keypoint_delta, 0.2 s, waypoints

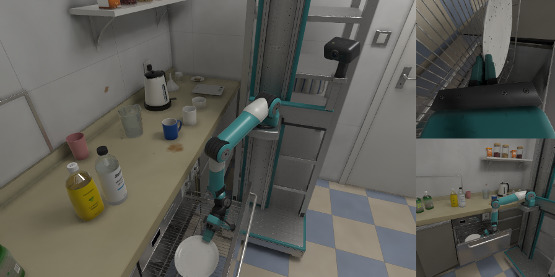R -8 1036 678, -42 53 -74, -25 -85 -46, 4. Camera 1590, 0 57 83, 100 0 0

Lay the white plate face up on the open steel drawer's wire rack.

R501523500498497497501505501
